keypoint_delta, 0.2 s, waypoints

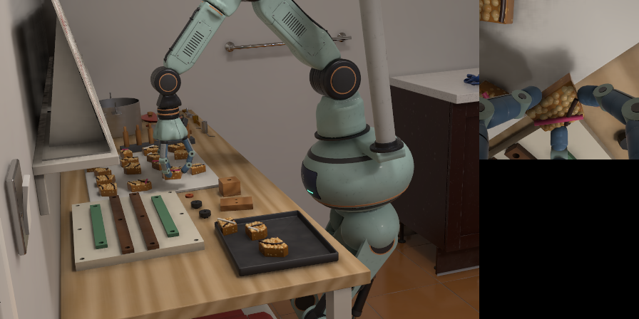R -215 499 1644, 0 100 0, 64 0 -77, 41, tips 0 -28 147, 25 14 147, -25 15 147. Base. Camera 1418, -2 28 96, 100 6 0

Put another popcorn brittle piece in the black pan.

R540492399500501477500501520t500503498i496497499m504497499 B500500500
